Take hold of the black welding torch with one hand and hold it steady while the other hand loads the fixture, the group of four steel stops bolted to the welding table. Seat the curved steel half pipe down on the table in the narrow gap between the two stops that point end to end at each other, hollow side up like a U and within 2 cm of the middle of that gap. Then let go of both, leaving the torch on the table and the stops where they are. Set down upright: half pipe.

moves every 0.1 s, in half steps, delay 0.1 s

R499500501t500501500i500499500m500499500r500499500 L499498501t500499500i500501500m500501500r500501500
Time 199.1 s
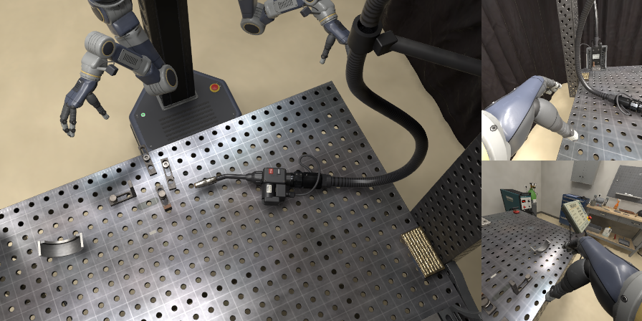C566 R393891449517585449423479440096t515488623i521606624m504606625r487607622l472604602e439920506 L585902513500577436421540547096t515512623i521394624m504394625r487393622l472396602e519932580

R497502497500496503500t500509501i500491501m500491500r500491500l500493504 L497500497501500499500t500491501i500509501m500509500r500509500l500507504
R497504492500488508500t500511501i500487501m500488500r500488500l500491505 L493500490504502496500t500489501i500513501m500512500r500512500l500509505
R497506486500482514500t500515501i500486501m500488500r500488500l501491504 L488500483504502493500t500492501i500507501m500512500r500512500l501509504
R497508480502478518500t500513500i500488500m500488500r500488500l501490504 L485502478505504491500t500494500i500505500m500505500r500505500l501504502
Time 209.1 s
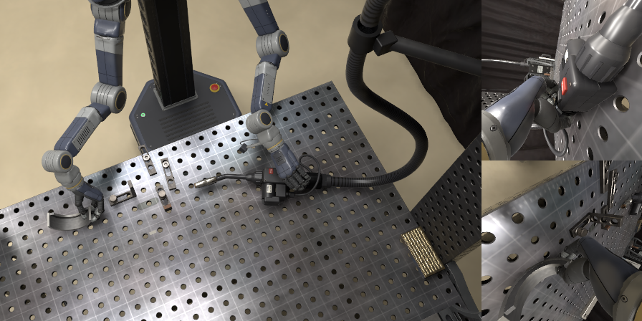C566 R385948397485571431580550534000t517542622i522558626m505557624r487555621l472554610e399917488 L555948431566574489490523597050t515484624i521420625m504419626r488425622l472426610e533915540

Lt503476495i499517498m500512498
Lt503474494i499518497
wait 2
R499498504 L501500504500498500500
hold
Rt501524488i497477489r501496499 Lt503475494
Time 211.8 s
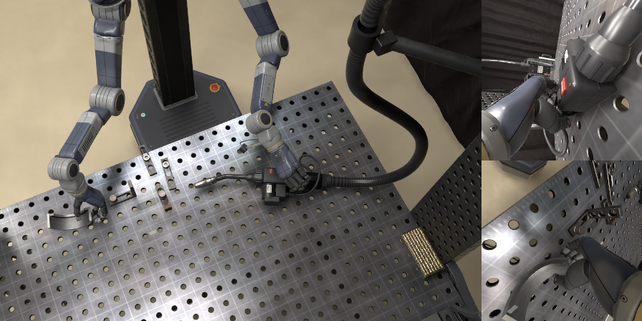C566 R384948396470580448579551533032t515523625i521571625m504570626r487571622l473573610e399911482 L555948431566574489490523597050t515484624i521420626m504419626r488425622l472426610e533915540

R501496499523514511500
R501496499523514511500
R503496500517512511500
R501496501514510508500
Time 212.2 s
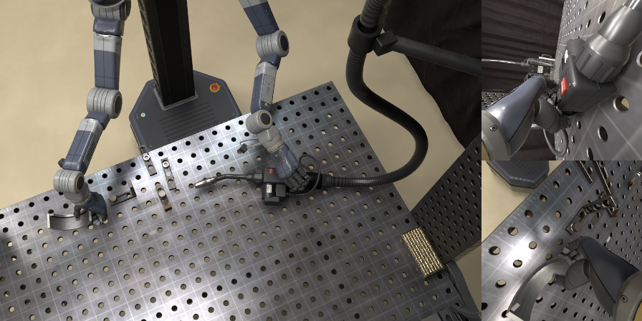C566 R384948396458584466578553533032t515523625i521571625m504570626r487571622l473573610e399902475 L555948431566574489490523597050t515484624i521420626m504419626r488425622l472426610e533915540

R500496503509506505500
hold
hold
hold
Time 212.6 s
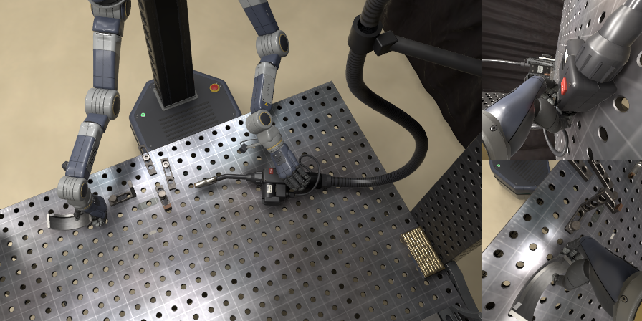C566 R384948396453584474578554533032t515523625i521571625m504570626r487571622l473573610e399898471 L555948431566574489490523597050t515484624i521420626m504419626r488425622l472426610e533915540

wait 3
R503498506
hold
R503496503
hold
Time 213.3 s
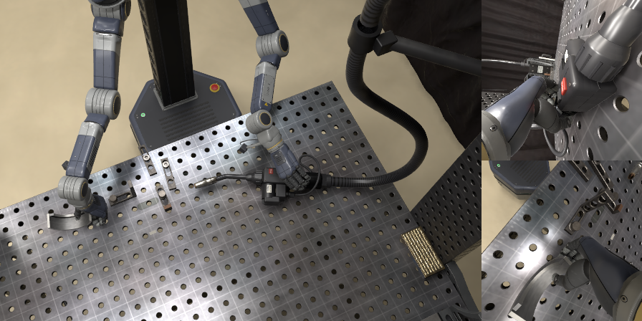C566 R384948396453584474578554533032t515523625i521571625m504570626r487571622l473573610e400898472 L555948431566574489490523597050t515484624i521420626m504419626r488425622l472426610e533915540

R500496503500502500500
R500498506500506500500
R502498507500510500500
R502498507500514500500
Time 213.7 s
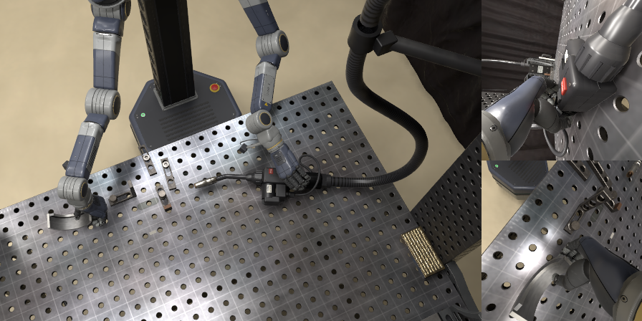C566 R384948397452584476579554531032t515523625i521571625m504570626r487571622l473573610e400898472 L555948431566574489490523597050t515484624i521420626m504419626r488425622l472426610e533915540

R503496506500514500500
R503496506500514500500
R502498507500514500500 Lt503475495i499517497m501512497r499503499
R502498507500514500500
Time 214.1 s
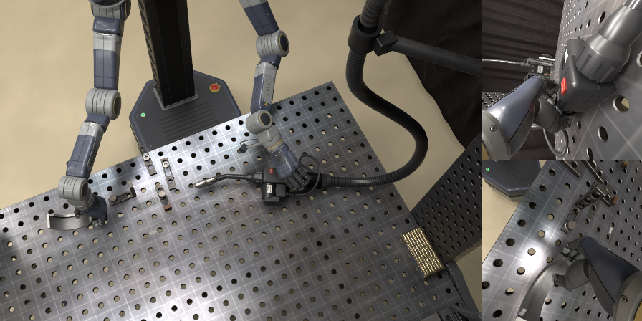C566 R384948397450584481581554522032t515523625i521571625m504570626r487571622l473573610e400898472 L555948431566574489490523597050t515484624i521420626m504420626r488425622l472426610e533915540

R501498504500512500500
R501496504
hold
hold
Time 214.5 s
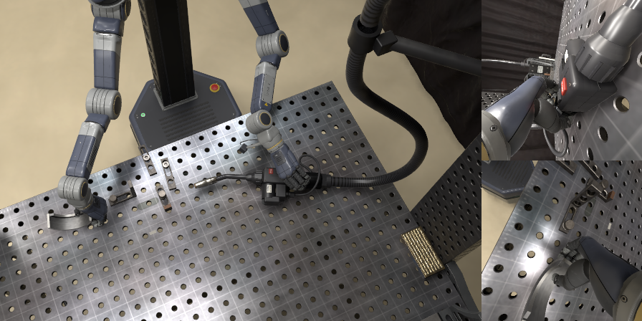C566 R384948398449584485583553517032t515523625i521571625m504570626r487571622l473573610e400898472 L555948431566574489490523597050t515485624i521420625m504420626r487426621l472426610e533915540

hold
R504502504
R507504504t500505500i500496500m500495500r500496500l500497500
Rt500506500i500495500r500495500l500496500
R503498503t500506500m500494500r500495500
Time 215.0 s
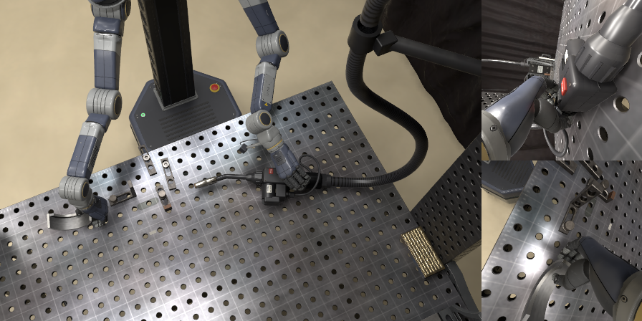C566 R385949398449584485583553517028t515525625i521569625m504568626r487569622l473571610e400899472 L555948431566574489490523597050t515485624i521420625m504420626r486426621l472426610e533915540

Rt500505500i500495500m500494500r500495500l500495500
Rt500505500i500495500m500494500r500495500l500495500
Rt500505500i500495500m500494500r500495500l500494500
Rt500505500i500495500m500494500r500495500l500494499
